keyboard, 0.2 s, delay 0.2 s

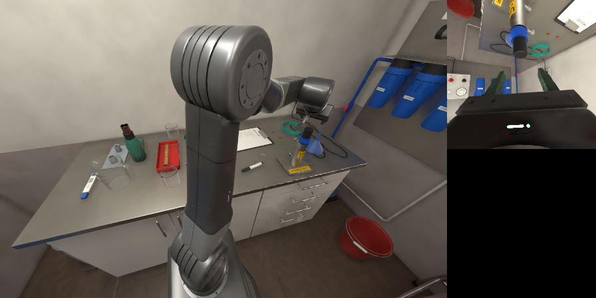R 376 304 565, 47 68 56, -77 0 64, 70. Base. Camera 610, 0 64 77, 100 0 0

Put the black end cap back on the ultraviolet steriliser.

-
